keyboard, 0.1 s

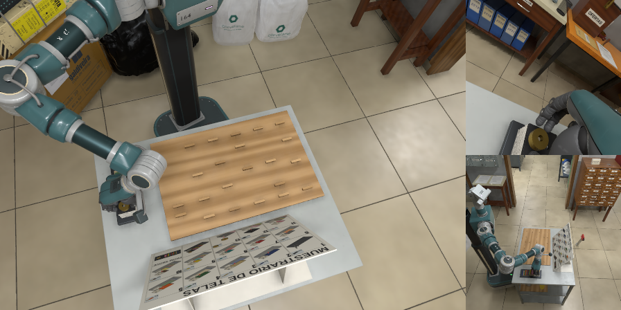R -279 863 249, -1 100 -1, -100 -1 -10, 34, tips 15 22 124, 24 71 125, 6 71 126, -10 40 66, -21 39 60. Base. Camera 946, 3 90 43, 100 -3 0

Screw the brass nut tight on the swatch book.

> q12
